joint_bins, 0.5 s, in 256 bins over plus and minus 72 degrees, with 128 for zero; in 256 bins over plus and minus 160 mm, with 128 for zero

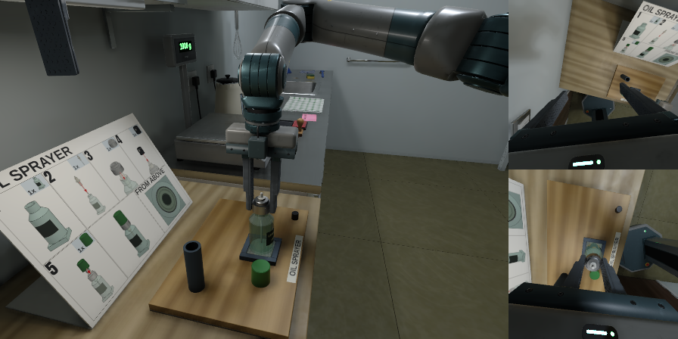R joints 108 58 -118 128 -91 74 1, 469 -302 144, 0 0 -100, -92 39 0, 38. L joints 113 1 -86 50 105 -108 52, 691 -18 453, 0 0 -100, 0 -100 0, 128. Torso joints 800. Camera 567 211 481, -14 -89 -44, -99 16 0

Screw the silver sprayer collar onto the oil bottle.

128 128 128 129 127 128 232 56 128 128 128 128 128 128 128 255 128
